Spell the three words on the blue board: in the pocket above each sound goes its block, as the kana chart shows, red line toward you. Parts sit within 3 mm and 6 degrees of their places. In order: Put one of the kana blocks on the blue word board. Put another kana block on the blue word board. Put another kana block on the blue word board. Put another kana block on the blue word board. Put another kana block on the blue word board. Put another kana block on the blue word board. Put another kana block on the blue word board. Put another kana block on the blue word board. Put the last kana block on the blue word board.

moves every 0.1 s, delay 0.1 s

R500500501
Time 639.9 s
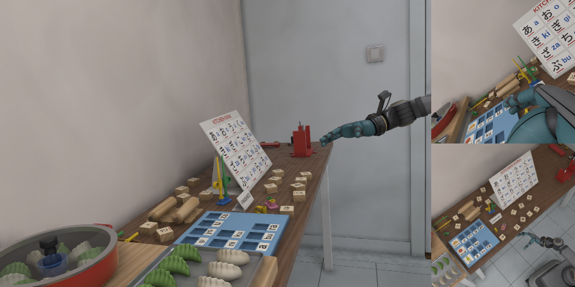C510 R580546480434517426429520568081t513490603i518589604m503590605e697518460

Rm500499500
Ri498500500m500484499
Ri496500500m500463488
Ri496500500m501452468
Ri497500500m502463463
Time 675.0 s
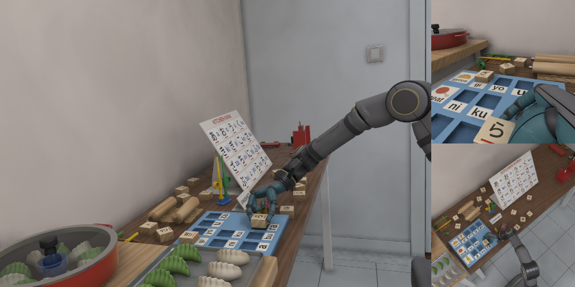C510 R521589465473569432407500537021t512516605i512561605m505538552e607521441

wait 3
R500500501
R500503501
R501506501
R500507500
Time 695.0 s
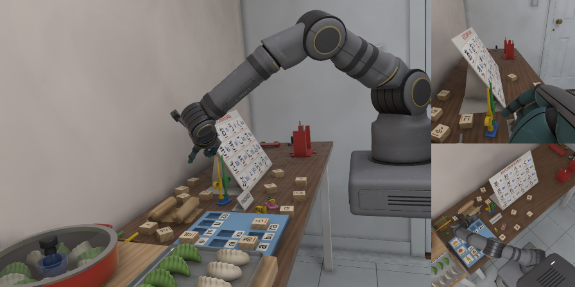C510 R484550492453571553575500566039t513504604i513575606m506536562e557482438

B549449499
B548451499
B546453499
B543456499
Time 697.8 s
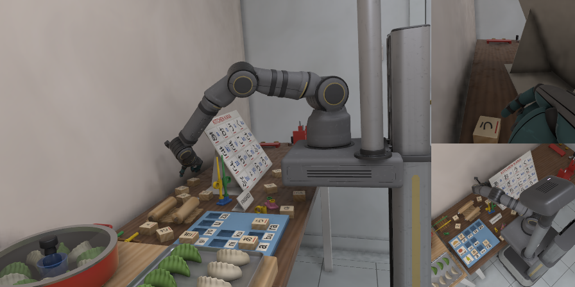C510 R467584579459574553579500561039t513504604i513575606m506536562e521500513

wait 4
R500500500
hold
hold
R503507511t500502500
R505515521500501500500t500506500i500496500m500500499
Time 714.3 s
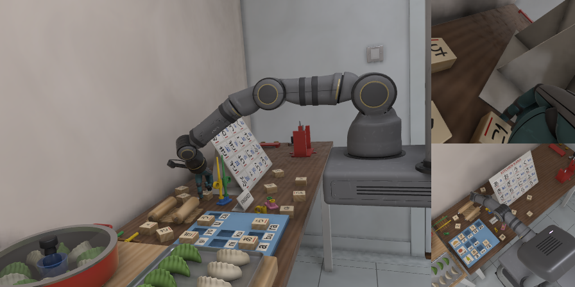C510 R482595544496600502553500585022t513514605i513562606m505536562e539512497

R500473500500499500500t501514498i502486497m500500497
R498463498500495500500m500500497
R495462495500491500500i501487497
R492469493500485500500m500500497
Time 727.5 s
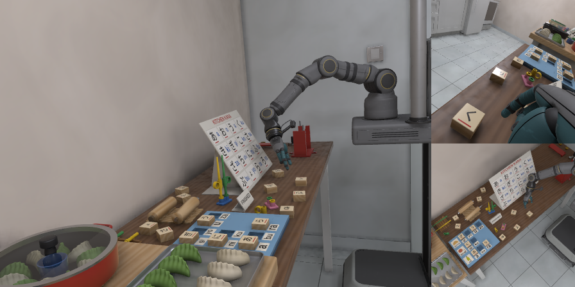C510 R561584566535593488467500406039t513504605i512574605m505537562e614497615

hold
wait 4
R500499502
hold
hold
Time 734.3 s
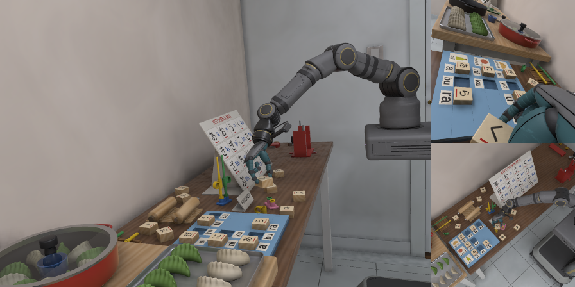C510 R527573493518593467412500452022t513513605i512559605m506538553e605491543

B489561499
B489555499
B490549499
B492542499
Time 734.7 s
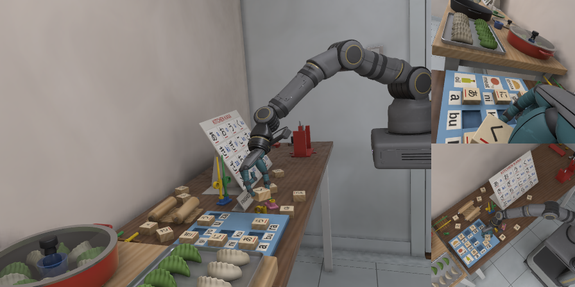C510 R521573467518593467412500452022t513513605i512559605m506538553e600491517

B494534499
B496525500
B497515500
B499506500
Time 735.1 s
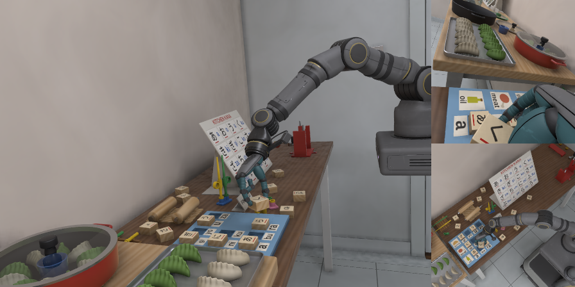C510 R518573453518593467412500452022t513513605i512559605m506538553e597491503

hold
hold
hold
hold
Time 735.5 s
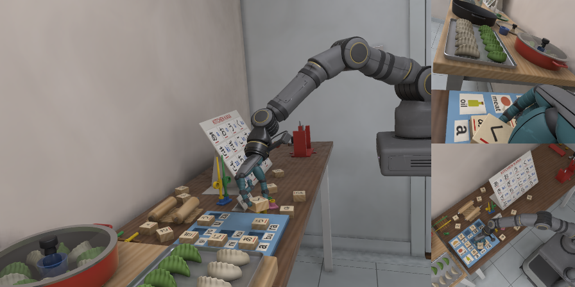C510 R518573452518593467412500452022t513513605i512559605m506538553e596491501

hold
hold
R491496504500507500500
R481494507500513500500
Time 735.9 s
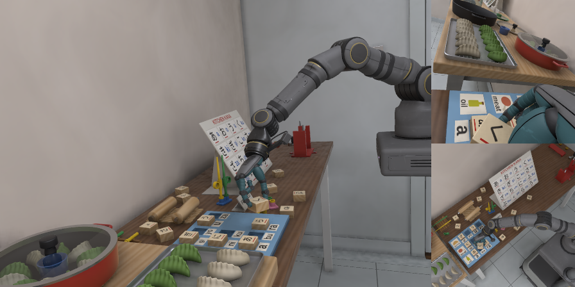C510 R518573452518593467412500453022t513513605i512559605m506538553e596491501

R474493509500519500500
R473495510500521500500
R475496510500522500500
R478499511500522500500
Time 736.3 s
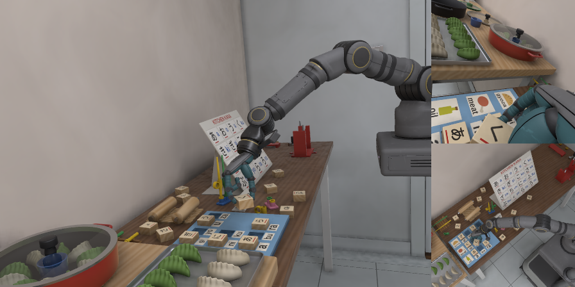C510 R508571454510593463403500475022t513513605i512559605m506538553e596493498

R481502510501522500500
R484507511501522500500
R487511509500522501500
R490515509500521501500
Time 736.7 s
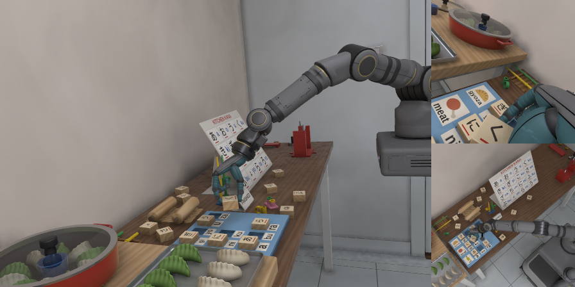C510 R501572458500593463400501503022t513513605i512559605m506538553e597497491

R493519507500521501500
R496521506500520500500
R498521504500518500500t499513498
R500519503500514500500
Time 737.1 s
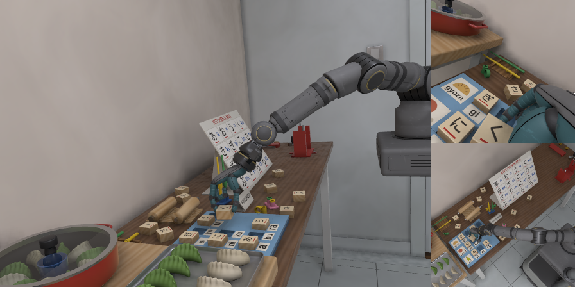C510 R498580460490593464404501528022t513513605i512559605m506538553e599504484

R501512501
R501505501500503501500
R500500501
Rt502513498
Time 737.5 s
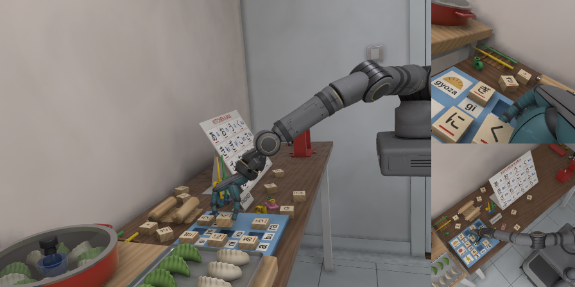C510 R498584460486593465407500538022t511514604i512559605m506538553e601510480

hold
R500500501500501500500
R499506500500502500500
R499511500500503500500
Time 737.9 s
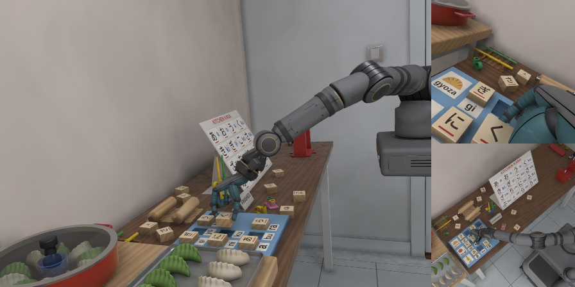C510 R497584460485593465408500538022t512513604i512559605m506538553e601510479

R499514500500503500500
R500513501
R500510501
R500507501
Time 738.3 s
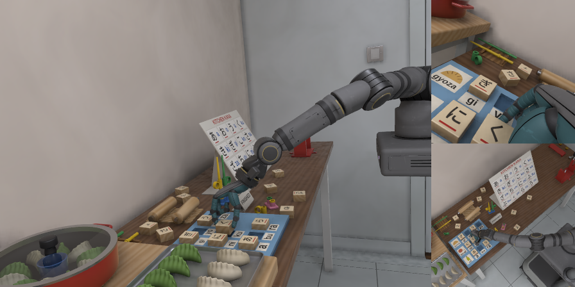C510 R497589460485593466409500541022t512513604i512559605m506538553e601515479

R500506501
R500505501
hold
R500502500
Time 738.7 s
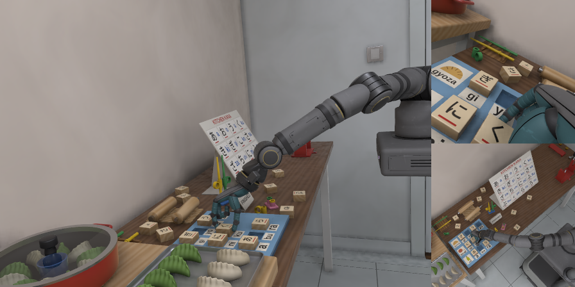C510 R497591460484593466409500541022t512514604i512559605m506538553e600517480

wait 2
R500500500
hold
R500497500
R500493500
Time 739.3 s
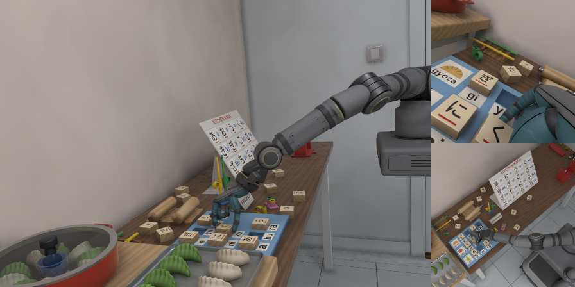C510 R497592460484593466409500541022t511514604i512559605m506538553e600518480

R500491500
R500492501
R501495501
hold
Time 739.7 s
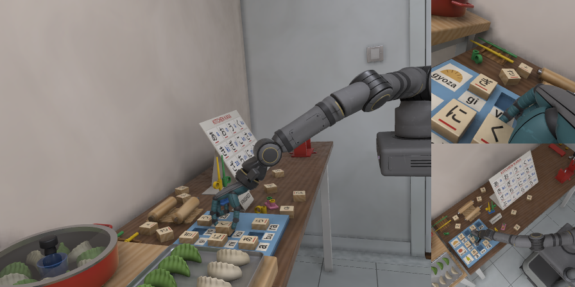C510 R497589460484593465409500541022t512514604i512559605m506538553e600516479

hold
R500499501
hold
R500499501501500499500
R500499501504500498500
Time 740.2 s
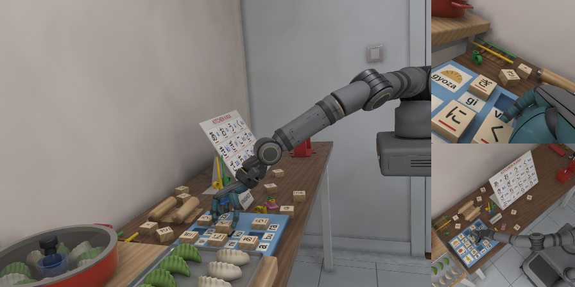C510 R497589460484593466409500541022t512514604i512559605m506538553e601516479

R500499501507500498500
R500503501506500498500
R500506501t502513498
R500508501
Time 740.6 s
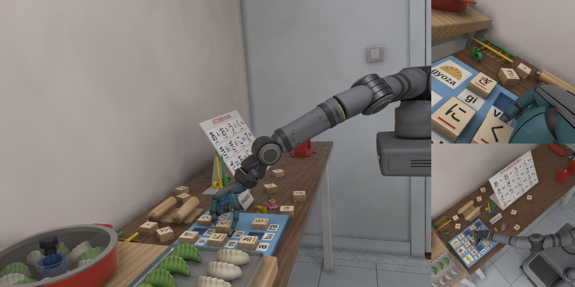C510 R497590460487595472409499541022t512514604i512559605m506538553e601519479

R500506501
hold
hold
hold
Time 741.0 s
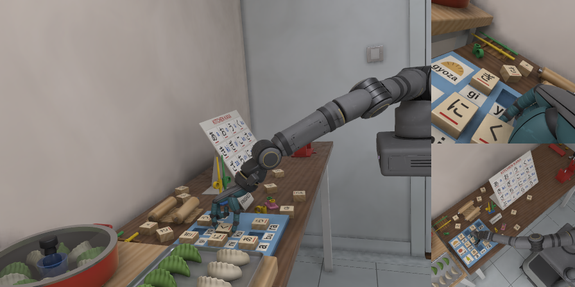C510 R497592460487595472409499541022t513513605i512559605m506538553e600521480

R500497502
R500494502
R501492501
R501492501
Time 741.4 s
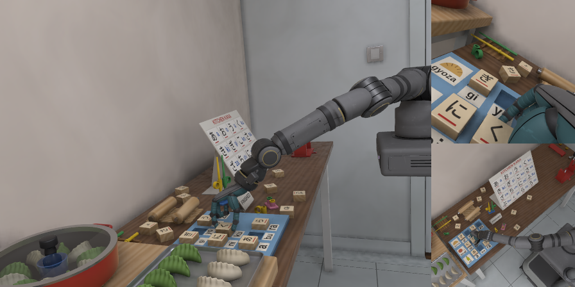C510 R497590460487595472409500541022t513513605i512559605m506538553e600520480

hold
R500497501
hold
hold
R500499500500497500500
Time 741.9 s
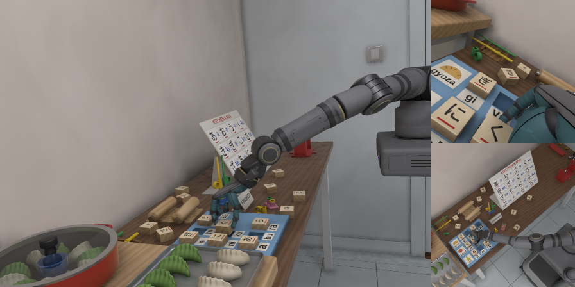C510 R497589460487595472409499541022t513513605i512559605m506538553e601519479

R499499499500495500500
R499502500500495500500
R500506500
R501507501
